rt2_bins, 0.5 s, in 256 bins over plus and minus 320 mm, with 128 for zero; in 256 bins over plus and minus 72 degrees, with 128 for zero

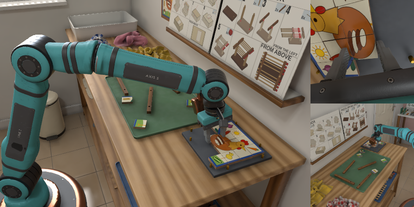R 680 -505 34, 17 -5 -99, -95 27 -17, 52. Camera 69 -945 646, 51 67 -55, 80 -61 0

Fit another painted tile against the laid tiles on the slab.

0 129 133 141 129 132 125 135
